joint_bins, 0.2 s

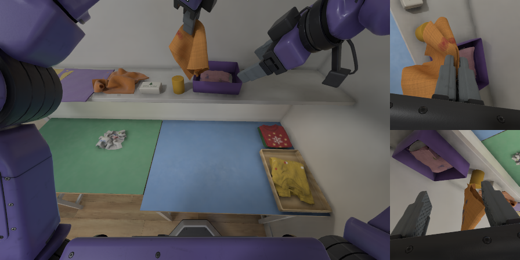R joints 125 57 107 114 -49 -101 38, 458 -144 598, 65 33 -68, -70 60 -39, 72. L joints 144 -1 71 50 -34 -115 -33, 569 13 653, 60 17 -78, 74 -49 47, 7. Torso joints 789. Base. Head 0 50. Camera 127 0 741, 64 0 -77, 0 -100 0

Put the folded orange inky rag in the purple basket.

125 127 133 132 124 136 143 195 130 126 127 130 129 119 119 13 127 128 128 128 128 128
